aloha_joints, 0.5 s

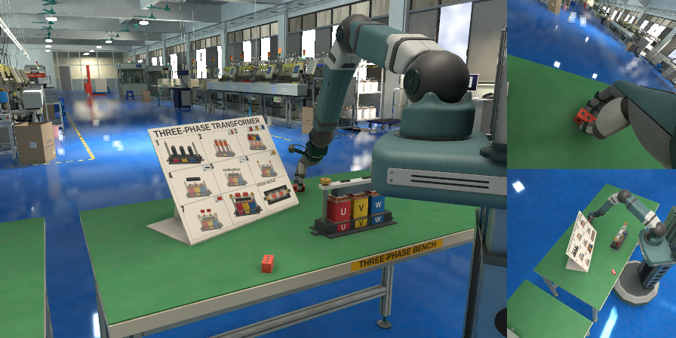R joints 50 64 88 -11 21, 498 -479 21, 21 9 -97, 40 -91 0, 15, tips 14 31 124, 25 61 126, 6 60 125. Torso joints 716. Base. Camera 34 873 416, 42 -88 -23, -90 -43 -1
[0.870, 1.115, 1.535, -0.190, 0.360, 0.16, 0.014, 0.031, 0.124, 0.025, 0.061, 0.126, 0.006, 0.060, 0.125, 0.716, 0.000, 0.000, 0.000]

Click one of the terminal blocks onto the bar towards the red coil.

[0.870, 0.955, 1.651, -0.199, 0.360, 0.00, 0.018, 0.056, 0.115, 0.022, 0.048, 0.121, 0.005, 0.047, 0.119, 0.716, 0.000, 0.000, 0.000]
